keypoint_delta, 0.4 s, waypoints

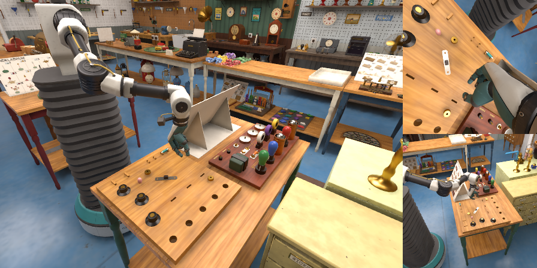R -65 509 686, 44 86 -28, -68 52 52, 14, tips 15 26 124, 15 68 125, 7 43 74, -10 40 66, -21 39 59. Base. Camera 597, 1 51 86, 100 -1 0

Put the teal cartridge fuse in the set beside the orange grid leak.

R500500500502498498496502502t500500500i500500500m500500500l500500500 B459505505
